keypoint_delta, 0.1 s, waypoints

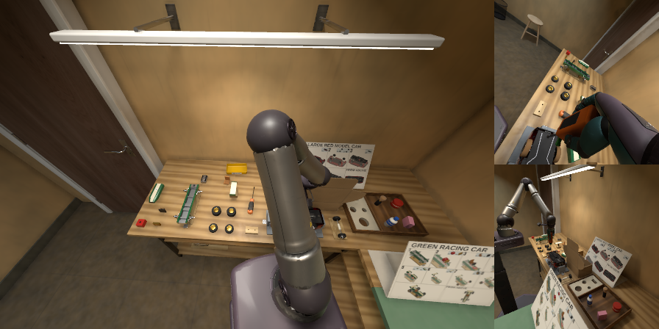R 144 670 396, -2 100 2, -97 -3 25, 36, tips 17 21 124, 21 72 125, 4 71 125, -13 69 121, -28 67 109. Base. Camera 926, 0 73 68, 100 0 0

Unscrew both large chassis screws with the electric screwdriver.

R499506500487500502517501496t501534488i499481495m500489497r501496499l500500500 B500500500
